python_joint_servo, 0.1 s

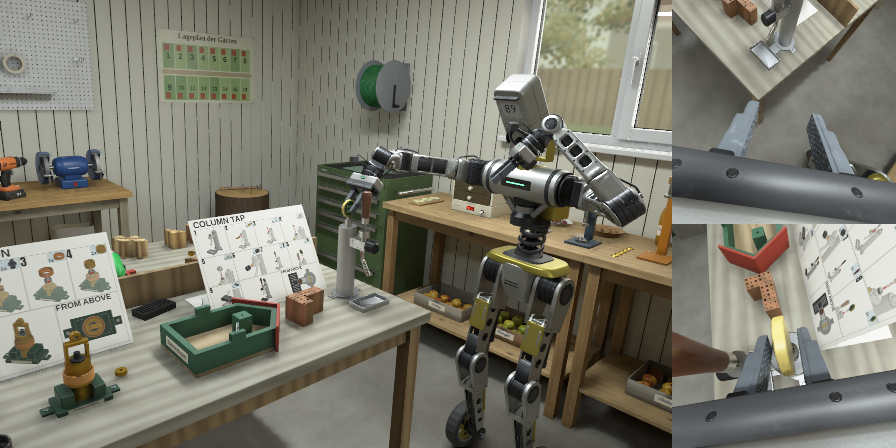R joints 97 38 -86 77 -111 64 37, 666 -211 291, 67 7 -74, 11 -99 0, 28. L joints 93 47 -43 124 -81 94 32, 369 107 425, 45 -50 -75, -74 -67 0, 52. Torso joints 476. Base. Camera 1644 1047 672, -57 -78 -26, -81 58 4
right.servo_j([1.687, 0.666, -1.501, 1.344, -1.934, 1.116, 0.645])
right.gripper.move(0.028)
left.servo_j([1.626, 0.823, -0.744, 2.164, -1.419, 1.635, 0.566])
left.gripper.move(0.052)
torso.move(0.476)
base.move(0.000, 0.000, 0.000)

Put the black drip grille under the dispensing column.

right.servo_j([1.716, 0.726, -1.489, 1.457, -1.931, 1.167, 0.689])
left.servo_j([1.627, 0.823, -0.744, 2.165, -1.418, 1.635, 0.567])
